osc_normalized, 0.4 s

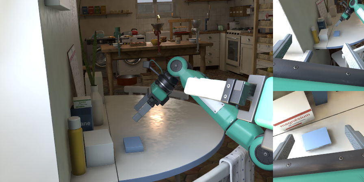R 542 -601 905, 70 -12 -70, -18 -98 -1, 110. L 506 30 1113, 31 -95 -7, -88 -25 -41, 110. Camera 676 389 1222, -13 -96 -23, -99 15 -5

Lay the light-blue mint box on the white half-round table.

[0.065, 0.086, -0.351, 0.002, 0.018, 0.229, -1.00, 0.000, 0.002, 0.000, 0.000, 0.000, 0.000, -1.00]
